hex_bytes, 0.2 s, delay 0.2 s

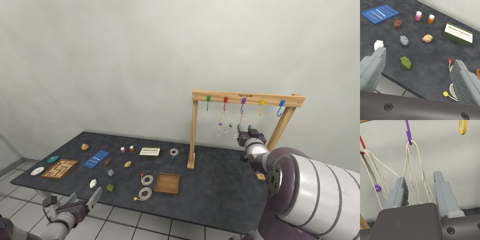R 324 342 496, 18 1 98, 98 0 -18, 40. L -408 549 282, -17 40 90, 98 -7 21, 94. Base. Head -10 31. Camera 800, 0 52 86, 100 0 0

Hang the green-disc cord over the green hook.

84181888681D8CC808B69800800800800800800000800800800800800
